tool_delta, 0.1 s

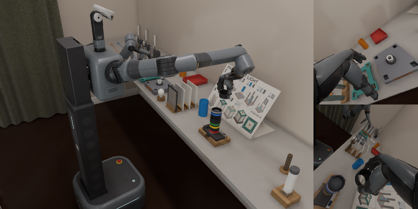R 351 649 1218, 2 100 3, -33 -2 94, 50, tips 16 12 124, 26 78 125, 6 79 125, -13 42 56. L -85 732 1813, 0 100 0, -84 0 -54, 96, tips 17 13 122, 29 -106 123, 6 -107 125, -18 -107 121. Base. Camera 902, 0 51 86, 100 0 0

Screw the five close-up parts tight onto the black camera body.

R514483502501501464486t501521497i499490499m500489498r500500500 L500500500 B500500500
